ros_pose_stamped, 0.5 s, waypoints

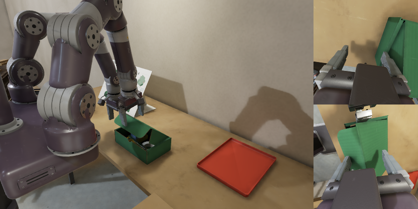R 389 -2 960, 17 9 -98, 99 3 17, 88. L 399 147 880, 1 -3 -100, 4 -100 3, 94. Base. Camera -101 -657 1396, 63 65 -41, 72 -69 2
right_pose: {position: {x: 0.3891, y: -0.0022, z: 0.9604}, orientation: {x: 0.691, y: 0.716, z: 0.092, w: 0.027}}
right_gripper: {position: 0.0877}
left_pose: {position: {x: 0.3995, y: 0.1473, z: 0.8805}, orientation: {x: 1.000, y: 0.019, z: 0.007, w: 0.016}}
left_gripper: {position: 0.0939}
base: {forward: 0.0000, left: 0.0000, turn_left: 0.000}

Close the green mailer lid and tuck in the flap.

right_pose: {position: {x: 0.4031, y: -0.0022, z: 0.9219}, orientation: {x: 0.688, y: 0.719, z: 0.095, w: 0.029}}
right_gripper: {position: 0.0558}
left_pose: {position: {x: 0.3985, y: 0.1488, z: 0.8743}, orientation: {x: 1.000, y: 0.020, z: 0.004, w: 0.002}}
left_gripper: {position: 0.0940}
base: {forward: -0.0001, left: 0.0000, turn_left: 0.000}
